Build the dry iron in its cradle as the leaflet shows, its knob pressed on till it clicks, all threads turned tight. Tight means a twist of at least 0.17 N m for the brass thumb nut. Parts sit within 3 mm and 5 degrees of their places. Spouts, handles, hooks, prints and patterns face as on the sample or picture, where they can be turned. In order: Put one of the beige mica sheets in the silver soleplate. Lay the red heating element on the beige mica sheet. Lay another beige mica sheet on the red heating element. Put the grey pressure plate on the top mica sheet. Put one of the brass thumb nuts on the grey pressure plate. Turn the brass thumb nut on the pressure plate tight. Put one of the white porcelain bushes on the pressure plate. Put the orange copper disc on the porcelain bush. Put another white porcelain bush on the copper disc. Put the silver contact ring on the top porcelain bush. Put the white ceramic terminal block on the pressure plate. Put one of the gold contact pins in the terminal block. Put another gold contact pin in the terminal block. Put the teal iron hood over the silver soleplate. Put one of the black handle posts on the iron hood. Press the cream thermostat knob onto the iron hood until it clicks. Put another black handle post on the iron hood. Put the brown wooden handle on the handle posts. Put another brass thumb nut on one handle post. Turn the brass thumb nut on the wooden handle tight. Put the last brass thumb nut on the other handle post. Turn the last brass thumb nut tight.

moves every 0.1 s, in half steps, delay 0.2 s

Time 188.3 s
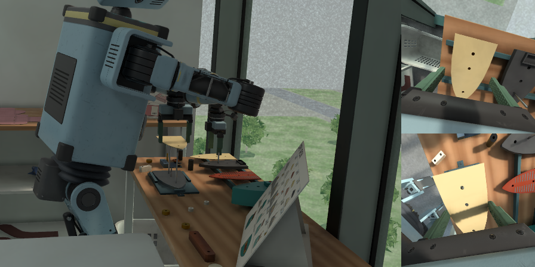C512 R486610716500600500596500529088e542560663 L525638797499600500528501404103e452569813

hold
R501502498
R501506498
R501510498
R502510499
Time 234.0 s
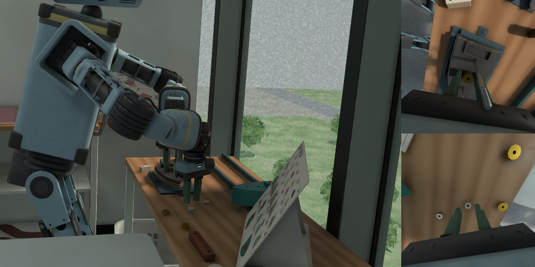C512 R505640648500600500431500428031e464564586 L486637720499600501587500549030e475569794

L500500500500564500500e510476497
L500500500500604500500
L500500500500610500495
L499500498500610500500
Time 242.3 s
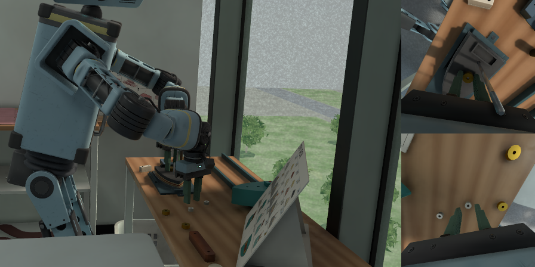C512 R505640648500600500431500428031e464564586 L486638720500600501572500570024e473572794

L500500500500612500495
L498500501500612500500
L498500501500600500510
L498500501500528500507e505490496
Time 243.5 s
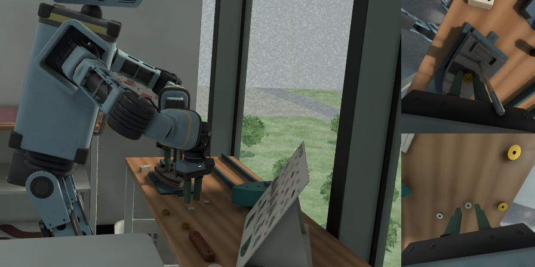C512 R505640648500600500431500428031e464564586 L486638720500600501572499569024e473572794

L498502501502608499495e515466494
L498502501500612500500
L498502501500602500510
L498500501500526500507
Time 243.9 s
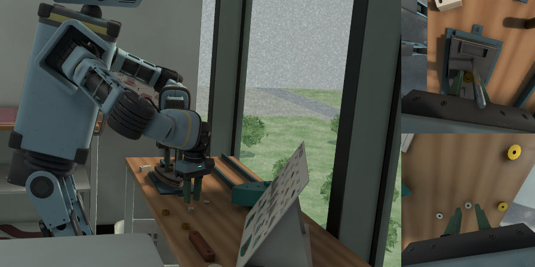C512 R505640648500600500431500428031e464564586 L486638720500600501599500517023e476567794

L498500501500442500500
L500500500500400500500e492522502
L502500499500390500500
L502500499500388500500
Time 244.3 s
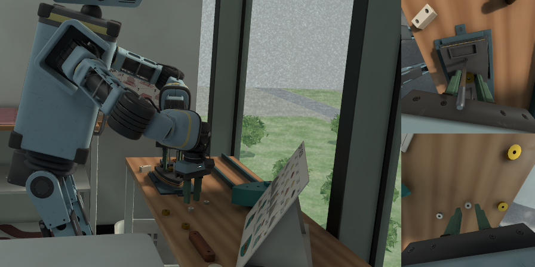C512 R505640648500600500431500428031e464564586 L485638720500600501600500497033e476566794

L501500502500398500487
L500500500500474500500
L500500500500560500500e510478497
L500500500500602500500
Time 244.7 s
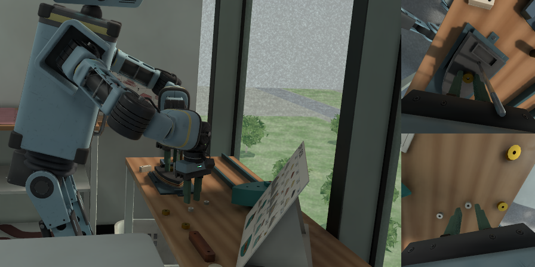C512 R505640648500600500431500428031e464564586 L486638720500600501571499570024e473572794

L500500500500610500494
L498500501500610500500
L498500499500600500510
L498500499500528500507e507488496
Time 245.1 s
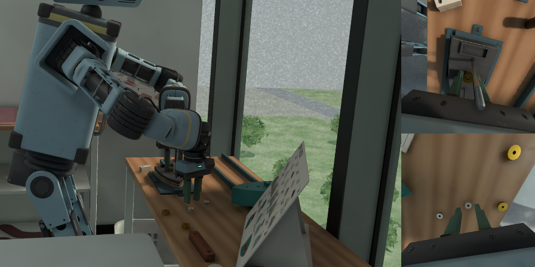C512 R505640648500600500431500428031e464564586 L486638720500600501599500517024e475567794

L498500499500442500500
L501500502502400499500
L502500501500388500500
L502500499500388500500
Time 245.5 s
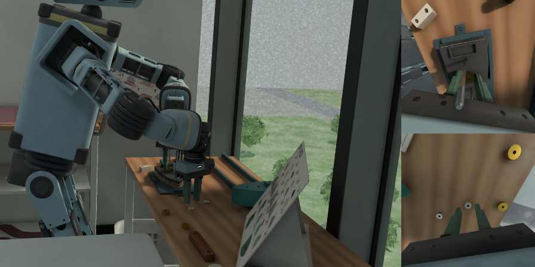C512 R505640648500600500431500428031e464564586 L485638720500600501600500496031e477565794

L500500500500398500489e488524501
L500500500500474500500
L500500500500560500500
L500500500500602500500
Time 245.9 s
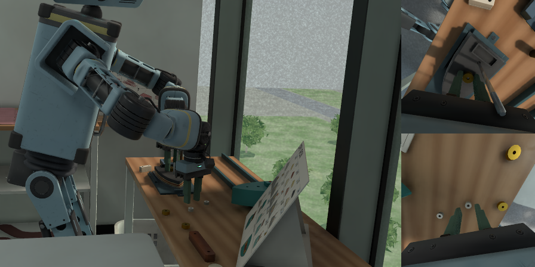C512 R505640648500600500431500428031e464564586 L486638720499600501571499570024e474572794

L500500500500610500495
L498500501500612500500e515466496
L498500501500600500510
L498500501500526500507
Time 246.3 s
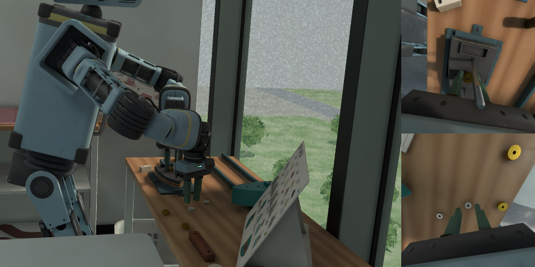C512 R505640648500600500431500428031e464564586 L486638720500600501599500516024e476567794

L500500500500442500500
L500500500500400500500
L502500499500390500500e488524503
L502500499500388500500
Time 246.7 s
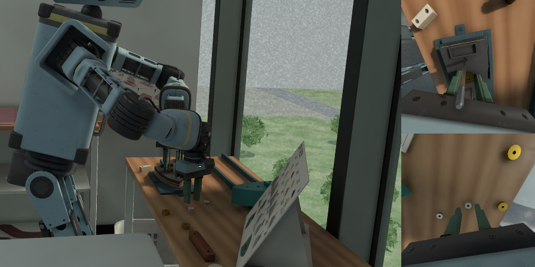C512 R505640648500600500431500428031e464564586 L485638720499600501600501497031e476566794

L501500502500398500489
L500502500500472500500
L500500500502560499500
L500502500500602500500e515468496
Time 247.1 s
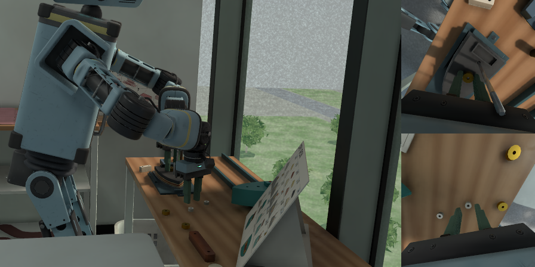C512 R505640648500600500431500428031e464564586 L486638720499600501572500570024e473572794

L498502501500610500495
L498502501500612500500
L498502501500602500510
L498500501500526500507
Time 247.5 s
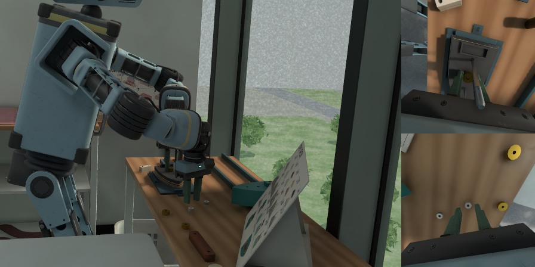C512 R505640648500600500431500428031e464564586 L486638720500600501599500517023e476567794

L500500500500440500500e496510501
L500500500500398500500
L502498499500390500500
L500500500500390500500
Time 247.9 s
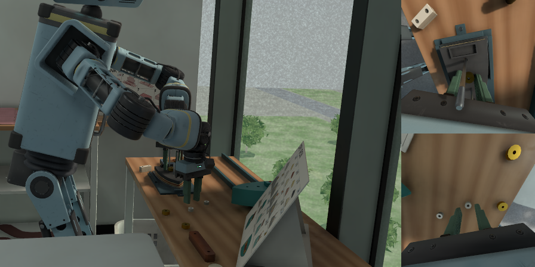C512 R505640648500600500431500428031e464564586 L485638720499600501600501497030e476565794

L501500502502398499489
L500500500502472499500e498502499
L500500500500560500500
L500500500500602500500
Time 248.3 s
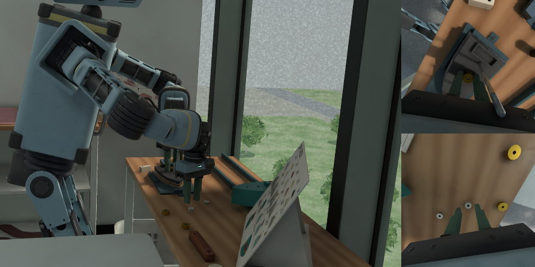C512 R505640648500600500431500428031e464564586 L485638720499600502571499570023e473572794

L499500498500610500495
L499500498500610500500e515468496
L499500498500600500510
L498500499500528500507
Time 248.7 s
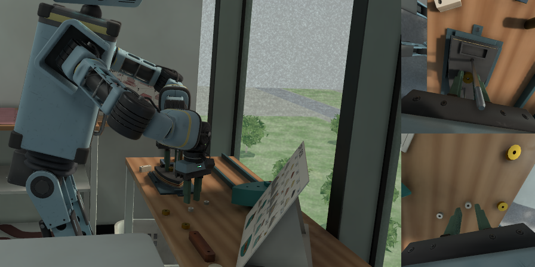C512 R505640648500600500431500428031e464563586 L486638720500600502599500517023e475567794

L500500500500442500500
L501500502500398500500
L502500501500390500500e489524505
L500500500500390500500
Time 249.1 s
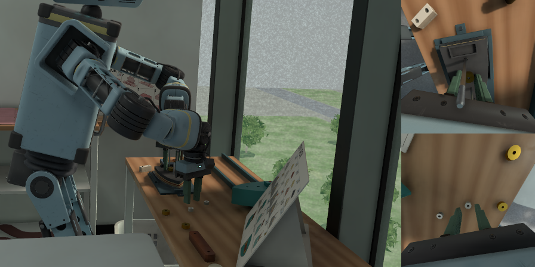C512 R505640648500600500431500428031e464564586 L485638720500600501600500497030e476566793

L500500500500394500500
L500500500500432500500
L500500500500474500500
hold
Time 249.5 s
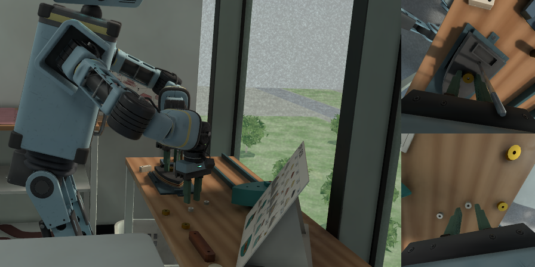C512 R505640648500600500431500428031e464564586 L486638720499600502571499571030e474572794

hold
L500500500500546500489
L500500500500592500500e514470498
L500500500500610500500
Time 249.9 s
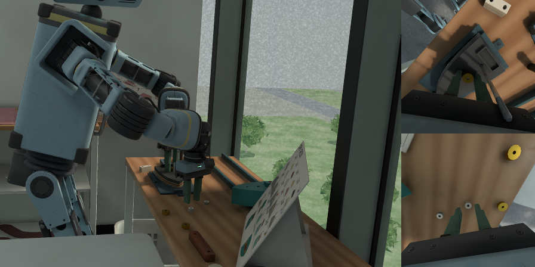C512 R505640648500600500431500428031e464564586 L486638720499600502562499578030e473573794

L500500500500610500500
L499500498500610500500
L498500499500596500508
L498500501500518500500e504490499
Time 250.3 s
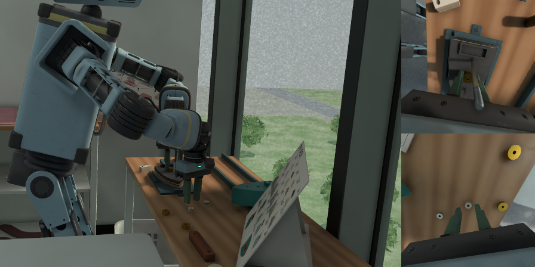C512 R505640648500600500431500428031e464564586 L486638720500600501599500514023e476567794

L500500500500436500500
L502500499500396500500
L500500500500390500500
L501500502500388500500e488528503
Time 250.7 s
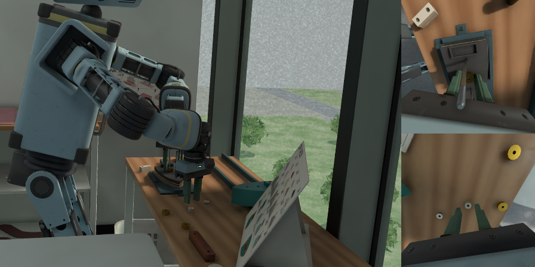C512 R505640648500600500431500428031e464564586 L486638720500600501600500499031e476565793

L501500502500406500483
L502500499500482500500
L500500500500566500500
L500500500500604500500
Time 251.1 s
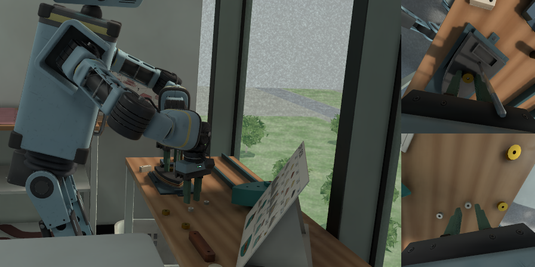C512 R505640648500600500431500428031e464564586 L486638720499600501571499570028e474571794

L499500498500610500500e515466494
L499500498500610500500
L499500498500596500510
L498500499500518500508
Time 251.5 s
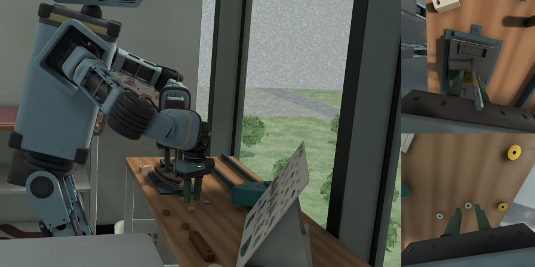C512 R505640648500600500431500428031e464564586 L486638720499600501599500514023e476566794

L498500501500434500500
L501500502500396500500e491522505
L502500501500390500500
L502500499500392500500
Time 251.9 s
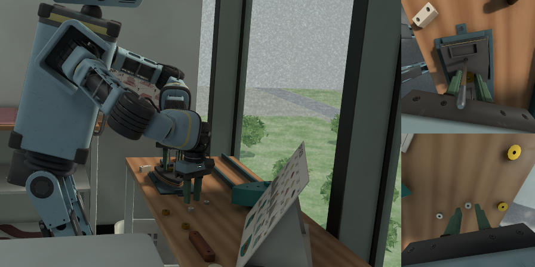C512 R505640648500600500431500428031e464564586 L485638720499600501600501499031e476566793

L500500500500404500483
L500500500499482498500
L500500500500564500500
L498500501502604499500e515466496
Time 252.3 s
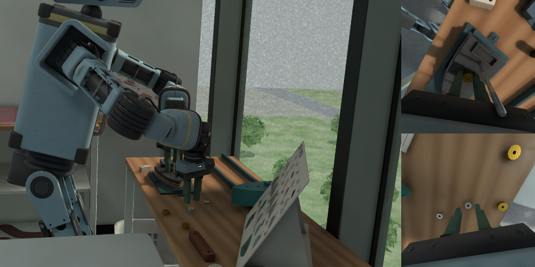C512 R505640648500600500431500428031e464564586 L486638720499600501571500570023e474572794

L498500501502610499500
L498500501500612500500
L498500501500594500510
L498500501500518500508
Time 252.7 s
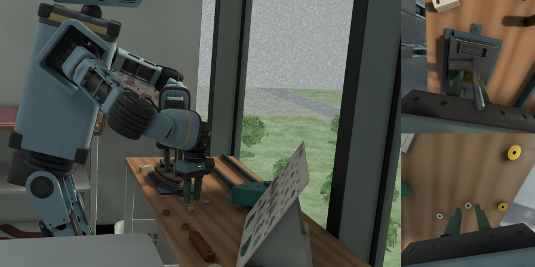C512 R505640648500600500431500428031e464564586 L486638720500600501599500514023e476566794

L500500500500436500500e496510501
L500500500500396500500
L502500499500388500500
L502500501500390500500
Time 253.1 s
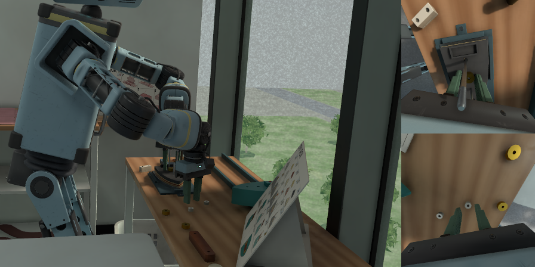C512 R505640648500600500431500428031e464564586 L485638720500600501600500498031e476565794

L502500501500404500483
L500500500500482500500e500500500
L500502500500566500500
L500502500500604500500
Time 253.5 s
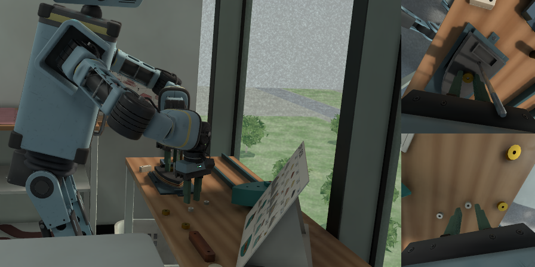C512 R505640648500600500431500428031e464564586 L486638720500600501571499570023e473572794

L498502501500610500500
L498502501500610500500e515468494
L498502501500596500510
L498502501500518500507
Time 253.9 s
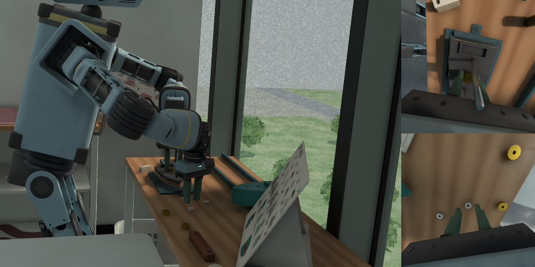C512 R505640648500600500431500428031e464564586 L486638720500600501599500515023e476567794

L499498498502436499500
L502498499500396500500
L502500499500390500500e488526503
L501500502500390500500
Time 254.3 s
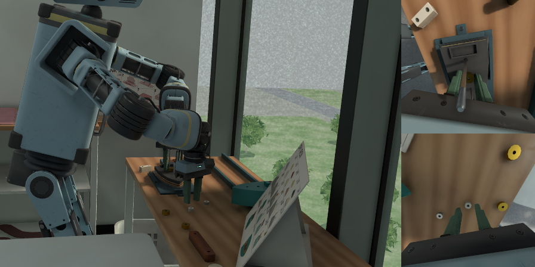C512 R505640648500600500431500428031e464564586 L485638720500600502600500499030e477565793

L500500500500404500484
L500502500500482500500
L500502500500566500500
L500502500500602500500e515466496
